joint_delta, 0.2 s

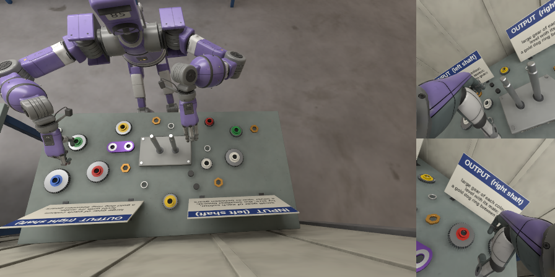R joints 120 71 -68 113 -112 80 -132, 549 -310 130, 0 2 -100, 99 -12 0, 32, tips 16 14 110, 16 78 109, 6 43 74, -10 40 66. L joints 127 49 -62 113 70 -98 57, 543 173 205, 0 0 -100, -100 0 0, 96, tips 15 12 123, 21 -106 124, 4 -106 125, -13 -107 122. Torso joints 277. Base. Camera 874 152 944, -33 12 -93, 19 98 6

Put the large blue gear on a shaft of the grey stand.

R467515495416490444444493t499506499i500495499m500500500r500500499 B500500500
